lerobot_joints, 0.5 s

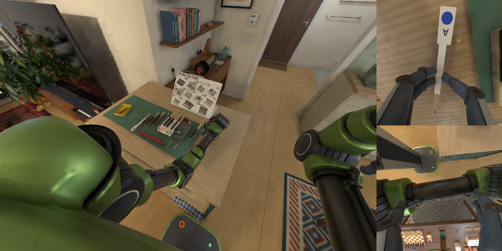R joints -3 76 130 -2 114 1, 270 -207 1447, 0 0 -100, 100 0 0, 126, tips 0 -75 146, 12 74 147, -12 74 147. L joints -10 26 84 -36 -98 -112, 630 176 932, -3 -6 -100, 40 91 -6, 7, tips 0 12 145, 12 -12 147, -12 -12 146. Torso joints 659. Base. Head 30 48. Camera 104 39 1663, 58 33 -75, 50 -87 0
{"right_j1.pos": -3.1, "right_j2.pos": 76.0, "right_j3.pos": 130.1, "right_j4.pos": -2.1, "right_j5.pos": 114.0, "right_j6.pos": 1.5, "right_grip.pos": 100, "right_thumb_x.pos": 0.0, "right_thumb_y.pos": -74.8, "right_thumb_z.pos": 145.6, "right_index_x.pos": 11.5, "right_index_y.pos": 73.6, "right_index_z.pos": 146.7, "right_middle_x.pos": -11.5, "right_middle_y.pos": 73.6, "right_middle_z.pos": 146.7, "left_j1.pos": -10.4, "left_j2.pos": 25.9, "left_j3.pos": 84.0, "left_j4.pos": -35.6, "left_j5.pos": -98.1, "left_j6.pos": -112.3, "left_grip.pos": 6, "left_thumb_x.pos": 0.0, "left_thumb_y.pos": 12.1, "left_thumb_z.pos": 145.0, "left_index_x.pos": 11.5, "left_index_y.pos": -11.8, "left_index_z.pos": 146.8, "left_middle_x.pos": -11.5, "left_middle_y.pos": -12.2, "left_middle_z.pos": 146.5, "t1.pos": 659.0, "forward.pos": 0.0, "left.pos": 0.0, "turn_left.pos": 0.0, "pan.pos": 29.9, "tilt.pos": 48.0}

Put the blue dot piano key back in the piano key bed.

{"right_j1.pos": -3.1, "right_j2.pos": 76.0, "right_j3.pos": 130.1, "right_j4.pos": -2.2, "right_j5.pos": 114.0, "right_j6.pos": 1.5, "right_grip.pos": 100, "right_thumb_x.pos": 0.0, "right_thumb_y.pos": -74.8, "right_thumb_z.pos": 145.6, "right_index_x.pos": 11.5, "right_index_y.pos": 73.6, "right_index_z.pos": 146.8, "right_middle_x.pos": -11.5, "right_middle_y.pos": 73.6, "right_middle_z.pos": 146.8, "left_j1.pos": -6.3, "left_j2.pos": 28.5, "left_j3.pos": 90.0, "left_j4.pos": -37.0, "left_j5.pos": -105.2, "left_j6.pos": -117.6, "left_grip.pos": 0, "left_thumb_x.pos": 0.0, "left_thumb_y.pos": -0.2, "left_thumb_z.pos": 139.5, "left_index_x.pos": 11.5, "left_index_y.pos": -0.8, "left_index_z.pos": 142.1, "left_middle_x.pos": -11.5, "left_middle_y.pos": -2.3, "left_middle_z.pos": 142.8, "t1.pos": 659.0, "forward.pos": 0.0, "left.pos": 0.1, "turn_left.pos": 0.0, "pan.pos": 29.9, "tilt.pos": 48.0}
